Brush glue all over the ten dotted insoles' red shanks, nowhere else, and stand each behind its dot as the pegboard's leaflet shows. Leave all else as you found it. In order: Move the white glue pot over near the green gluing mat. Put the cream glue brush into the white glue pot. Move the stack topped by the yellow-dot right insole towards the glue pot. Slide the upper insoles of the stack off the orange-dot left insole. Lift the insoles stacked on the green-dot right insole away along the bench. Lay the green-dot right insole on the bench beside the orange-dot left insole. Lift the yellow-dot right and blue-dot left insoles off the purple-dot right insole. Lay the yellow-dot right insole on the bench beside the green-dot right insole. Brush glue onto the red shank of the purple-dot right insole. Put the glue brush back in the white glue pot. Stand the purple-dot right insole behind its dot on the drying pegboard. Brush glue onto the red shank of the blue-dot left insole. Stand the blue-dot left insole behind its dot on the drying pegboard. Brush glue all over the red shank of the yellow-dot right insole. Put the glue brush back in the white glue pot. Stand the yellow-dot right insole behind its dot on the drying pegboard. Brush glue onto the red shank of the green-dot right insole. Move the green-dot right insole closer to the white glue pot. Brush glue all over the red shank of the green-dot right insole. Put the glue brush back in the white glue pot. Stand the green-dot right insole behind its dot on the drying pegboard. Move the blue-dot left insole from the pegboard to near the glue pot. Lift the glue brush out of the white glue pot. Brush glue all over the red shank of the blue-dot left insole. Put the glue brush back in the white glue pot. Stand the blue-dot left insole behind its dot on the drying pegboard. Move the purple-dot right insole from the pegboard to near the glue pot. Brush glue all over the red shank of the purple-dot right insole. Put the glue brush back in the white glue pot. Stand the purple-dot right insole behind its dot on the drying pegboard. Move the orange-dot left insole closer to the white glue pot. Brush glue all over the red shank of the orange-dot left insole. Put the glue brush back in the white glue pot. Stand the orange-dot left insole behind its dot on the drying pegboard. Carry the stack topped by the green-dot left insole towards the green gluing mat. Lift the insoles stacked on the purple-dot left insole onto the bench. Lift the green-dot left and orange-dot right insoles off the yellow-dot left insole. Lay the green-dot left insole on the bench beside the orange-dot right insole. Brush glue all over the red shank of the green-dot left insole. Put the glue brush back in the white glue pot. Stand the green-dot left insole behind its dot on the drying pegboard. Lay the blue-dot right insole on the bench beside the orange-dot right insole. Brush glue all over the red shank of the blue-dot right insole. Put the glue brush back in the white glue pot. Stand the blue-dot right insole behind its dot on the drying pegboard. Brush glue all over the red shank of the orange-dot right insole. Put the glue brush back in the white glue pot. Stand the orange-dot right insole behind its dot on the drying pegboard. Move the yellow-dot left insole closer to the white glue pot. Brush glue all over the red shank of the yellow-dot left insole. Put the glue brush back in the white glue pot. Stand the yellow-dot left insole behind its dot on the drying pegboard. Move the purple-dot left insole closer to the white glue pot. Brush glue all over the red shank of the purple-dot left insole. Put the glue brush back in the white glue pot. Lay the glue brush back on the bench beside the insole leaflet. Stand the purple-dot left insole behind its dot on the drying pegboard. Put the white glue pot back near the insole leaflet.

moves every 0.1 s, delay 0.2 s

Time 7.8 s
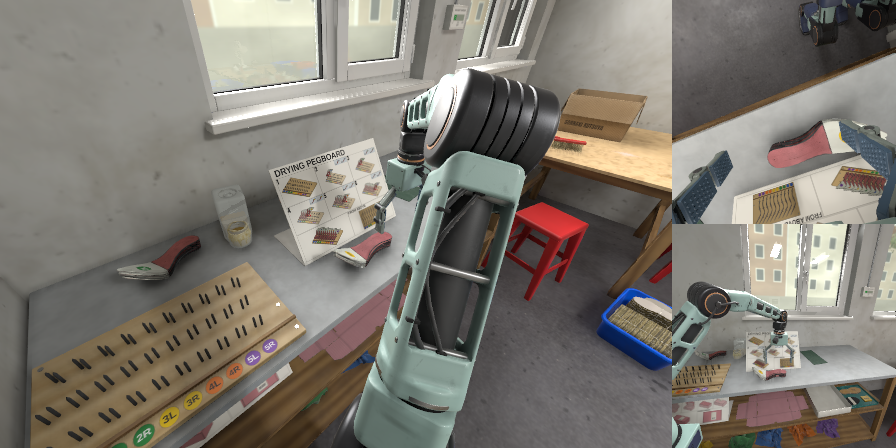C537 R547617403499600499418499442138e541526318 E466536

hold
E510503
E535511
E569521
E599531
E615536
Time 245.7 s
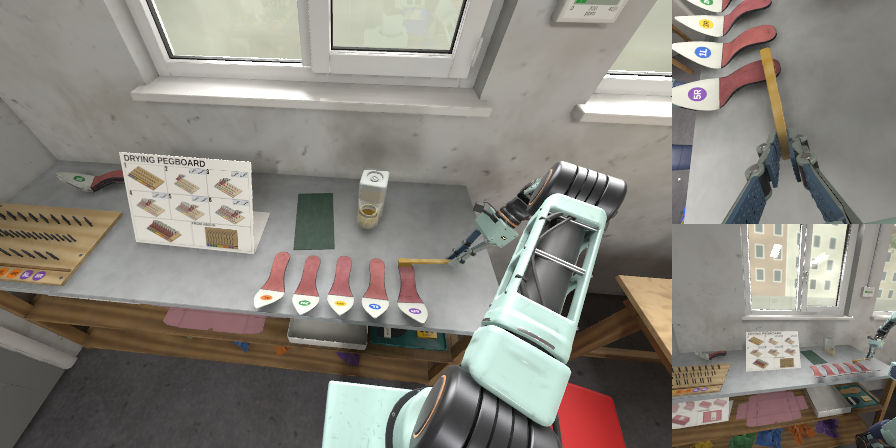C549 R596685372443580481499522598013e594577326 E506549

R499490483512501500500
R499489466515500500500
R499492456514500500500
R498498459514500500500
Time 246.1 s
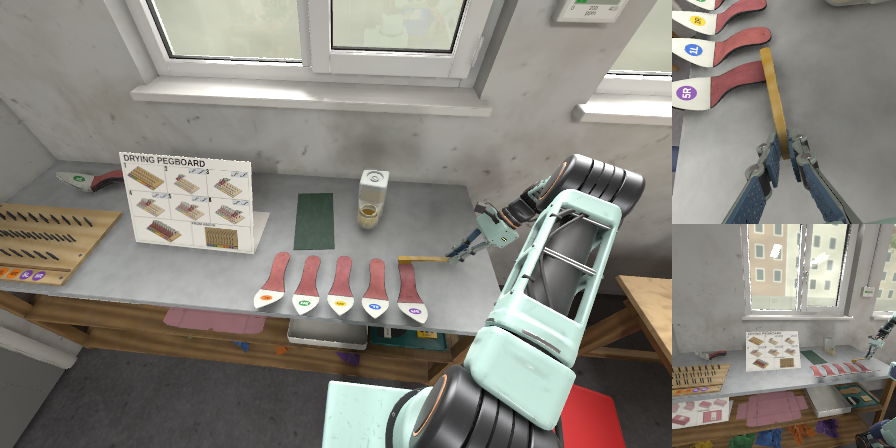C549 R596684371444582491500510599013e596569323 E506549

R498504466514499500500
R498506474513499500500e521488466
R499504481511500499500
R499504483510500499500
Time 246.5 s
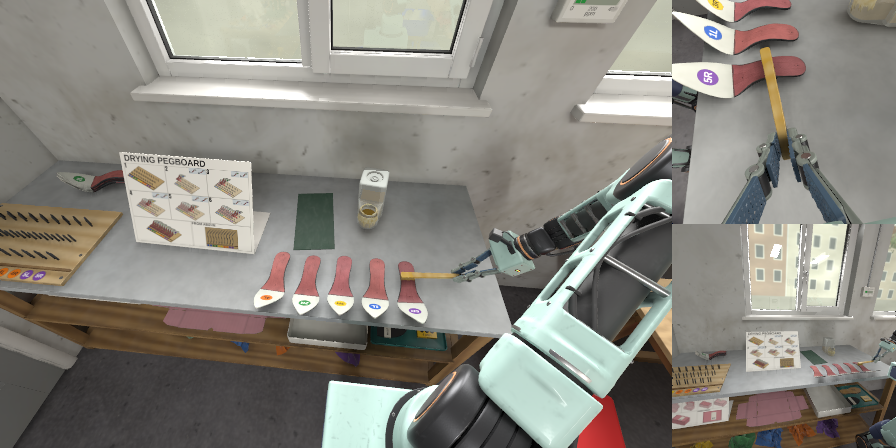C549 R596683354444582510500488599013e604553307 E506549

R499505483508500499500
R500505483505500500500
R500504485501500500500
R500503487495500500500
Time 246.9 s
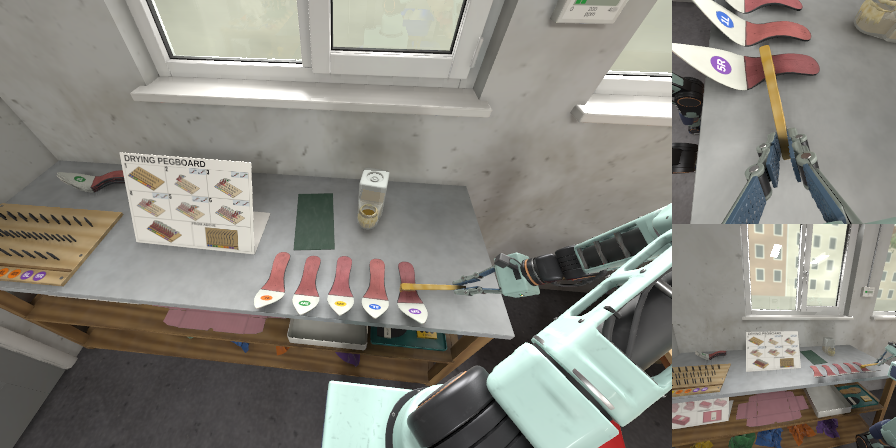C549 R595685346445581523500472596013e611551295 E506549

R500501491490500499500
R500496503488500500500
R500491517488500500500
R500490530487500500500
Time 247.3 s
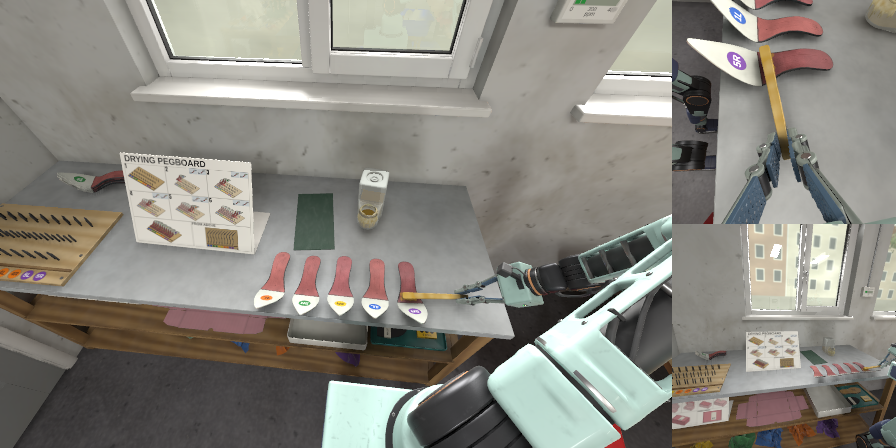C549 R595686340446582519500478597013e610550295 E506549

R501492537486500500500
R501497537486500500500
R501501533486500500500
R501503527487500500500
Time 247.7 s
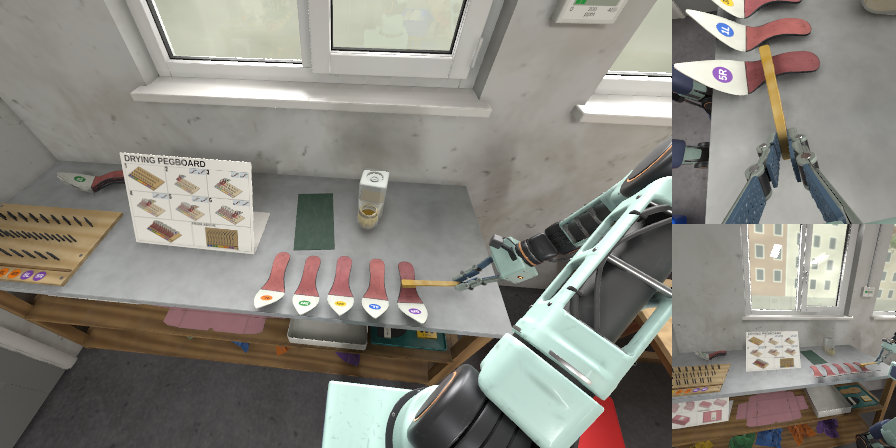C549 R596682352446584502500497600013e601552310 E506549

R501504522488500499500
R501504519492500499500
R500504518496500499500
R501504517
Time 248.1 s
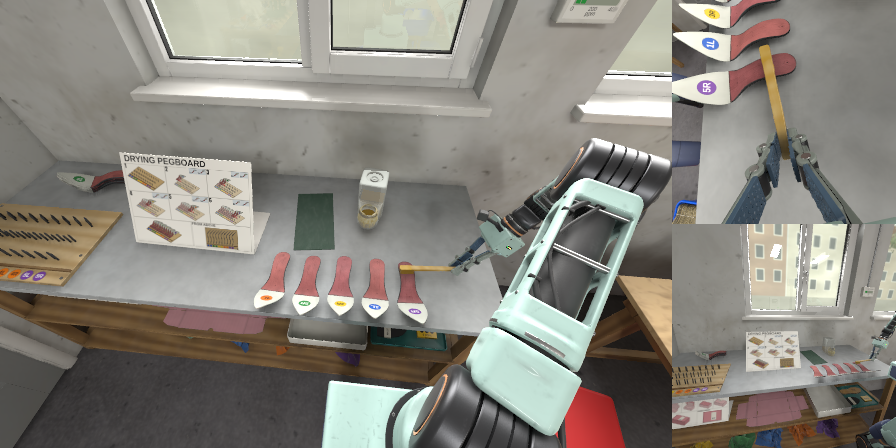C549 R596683364446583484499518598013e594566323 E506549

R501504516500500500500
R501504516501500500500
R500503513504500499500
R499496499509500499500
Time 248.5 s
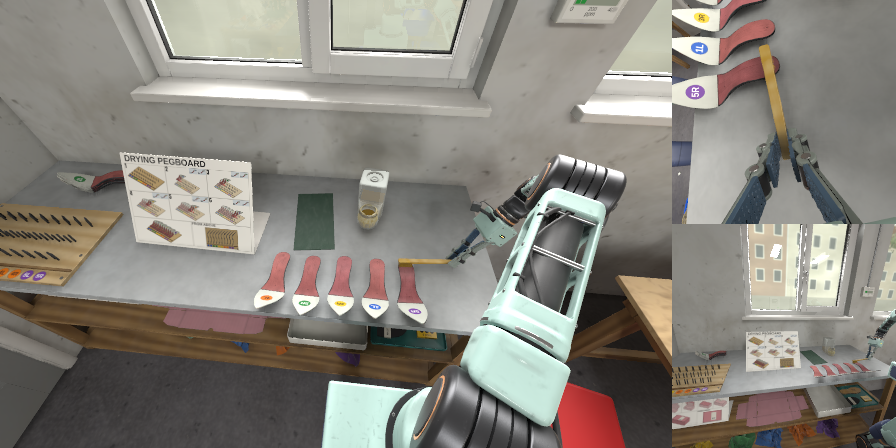C549 R596685372447583481499522597013e593575327 E506549

R500490482513500500500
R500488465514500500500
R498492456514500500500
R498498459515500500500
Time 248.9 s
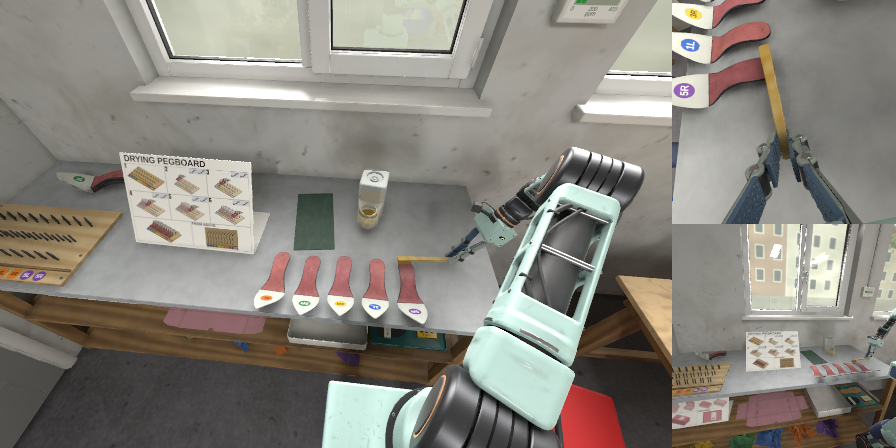C549 R596684371448585491499510599013e594567323 E506549

R498504467514500500500
R498506475512500500500
R499505480511500500500
R499504482510500499500
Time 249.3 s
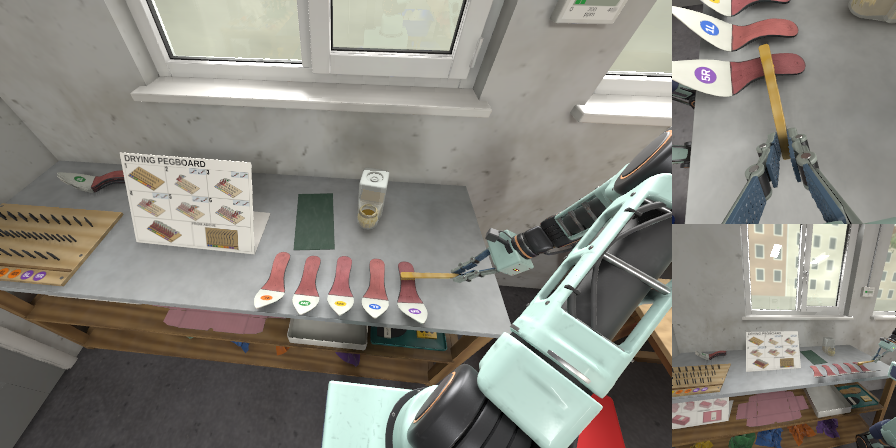C549 R596683354448585511500488599013e602550307 E506549

R499504483508500499500
R500505484505500500500
R500505485501500500500
R500504487495500500500
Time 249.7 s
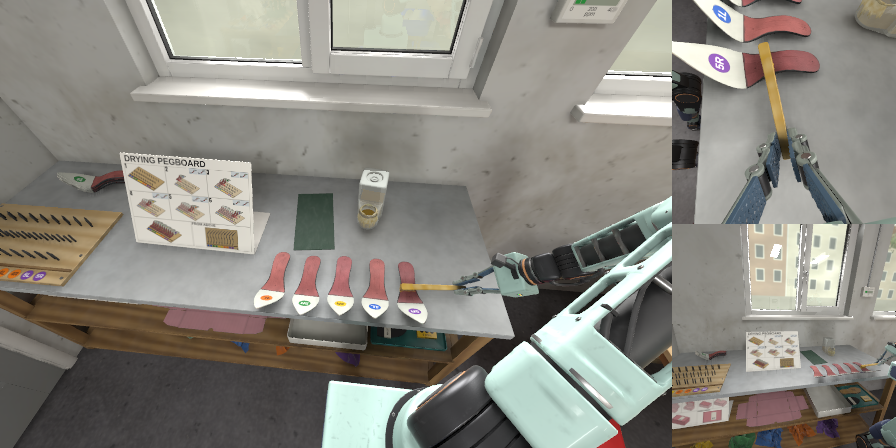C549 R595685346449583524500472596013e609548295 E506549

R501501491490500500500
R500495503489500500500
R500490517488500500500
R500490530486499500500
